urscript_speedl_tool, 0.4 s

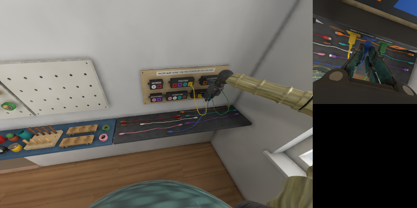R 408 505 669, -5 94 34, 99 0 15, 14. Base. Camera 1432, 0 65 76, 100 0 0

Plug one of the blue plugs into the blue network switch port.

speedl(in_tool([0.021, 0.000, 0.008, 0.00, 0.00, 0.00]), a=5)
rq_move(255)
set_base([0.000, 0.000, 0.000])
